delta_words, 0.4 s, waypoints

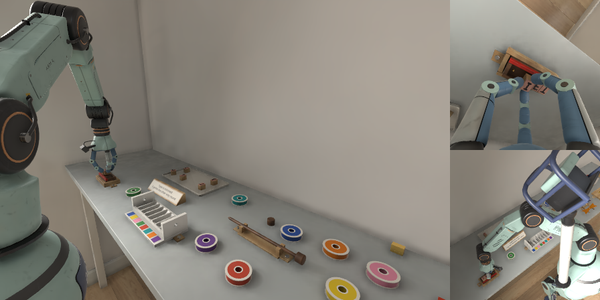R -505 314 891, -3 100 3, -68 -4 73, 18, tips 0 -11 145, 19 9 146, -17 8 146. Base. Camera 372, 0 26 97, 100 2 0

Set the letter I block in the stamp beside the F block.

R left 1 down 5 away 1 tipaway 0 close 14t500504498i491497497m509496496 B500500500
